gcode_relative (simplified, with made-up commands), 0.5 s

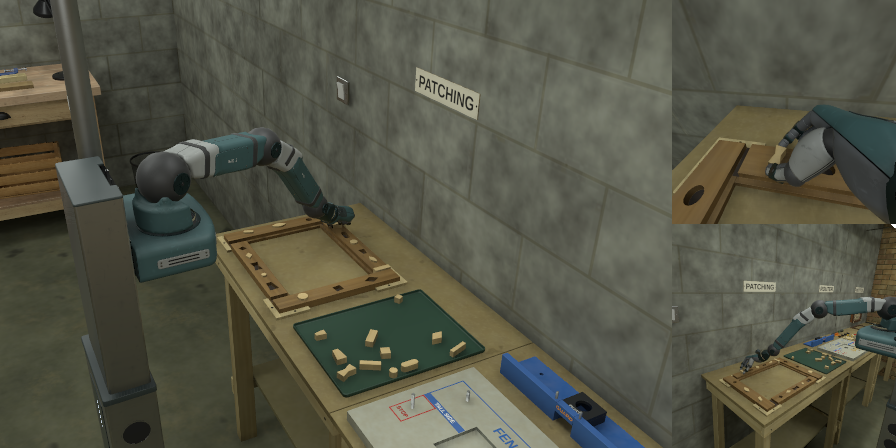R 705 406 39, 13 64 -76, 98 -20 0, 17, tips 15 24 124, 15 67 125, 7 44 69. Base. Camera -255 -1377 1073, 42 78 -46, 88 -47 0

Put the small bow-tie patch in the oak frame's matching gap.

G91 G1 X0.1 Y0.2 Z-2.5 A0.0 B0.0 C0.0 S1.8
